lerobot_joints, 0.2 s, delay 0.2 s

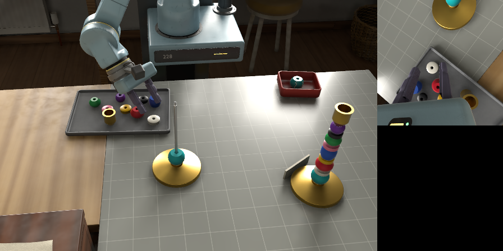R joints 7 41 -27 111 63 63 28, 572 -127 68, 43 44 -79, 71 -70 0, 42. Torso joints 449. Camera 1293 -91 656, -74 8 -67, 10 100 0
{"j1.pos": 6.7, "j2.pos": 40.8, "j3.pos": -26.9, "j4.pos": 111.3, "j5.pos": 62.5, "j6.pos": 63.5, "j7.pos": 27.7, "grip.pos": 59, "t1.pos": 449.0}

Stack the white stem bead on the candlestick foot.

{"j1.pos": 7.8, "j2.pos": 40.3, "j3.pos": -26.6, "j4.pos": 112.5, "j5.pos": 60.9, "j6.pos": 64.1, "j7.pos": 25.5, "grip.pos": 59, "t1.pos": 449.0}
